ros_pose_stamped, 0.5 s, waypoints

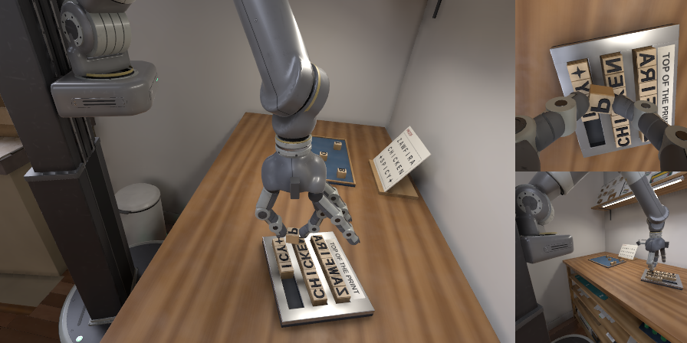R 453 -417 94, 11 -3 -99, 96 -26 11, 22, tips 0 -24 176, 30 109 168, 0 21 179, -30 111 168. Base. Camera 282 -809 484, 19 83 -53, 98 -20 5
pose: {position: {x: 0.4532, y: -0.4167, z: 0.0935}, orientation: {x: 0.794, y: 0.605, z: 0.032, w: 0.046}}
gripper: {position: 0.0224}
thumb: {thumb_x: 0.0000, thumb_y: -0.0244, thumb_z: 0.1761}
index: {index_x: 0.0303, index_y: 0.1094, index_z: 0.1680}
middle: {middle_x: 0.0000, middle_y: 0.0212, middle_z: 0.1786}
ring: {ring_x: -0.0303, ring_y: 0.1108, ring_z: 0.1680}
base: {forward: 0.0000, left: 0.0000, turn_left: 0.000}

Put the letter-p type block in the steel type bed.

pose: {position: {x: 0.4305, y: -0.4843, z: 0.0784}, orientation: {x: 0.687, y: 0.724, z: 0.041, w: 0.043}}
gripper: {position: 0.0077}
thumb: {thumb_x: 0.0000, thumb_y: -0.0211, thumb_z: 0.1748}
index: {index_x: 0.0303, index_y: 0.1095, index_z: 0.1679}
middle: {middle_x: 0.0000, middle_y: 0.0151, middle_z: 0.1770}
ring: {ring_x: -0.0303, ring_y: 0.1107, ring_z: 0.1681}
base: {forward: 0.0001, left: 0.0000, turn_left: 0.000}
